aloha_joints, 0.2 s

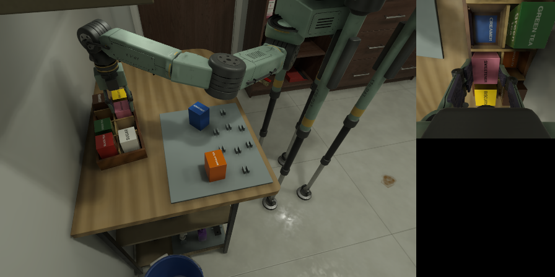R joints -42 102 85 78 79 97 46, 815 21 885, 0 0 -100, 99 11 0, 49. Torso joints 580. Base. Camera 681 687 1410, -17 -64 -75, -97 26 1
[-0.736, 1.780, 1.477, 1.367, 1.385, 1.700, 0.810, 0.41, 0.580, 0.000, 0.000, 0.000]

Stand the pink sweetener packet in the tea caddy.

[-0.736, 1.781, 1.476, 1.367, 1.385, 1.700, 0.810, 0.54, 0.580, 0.000, 0.000, 0.000]
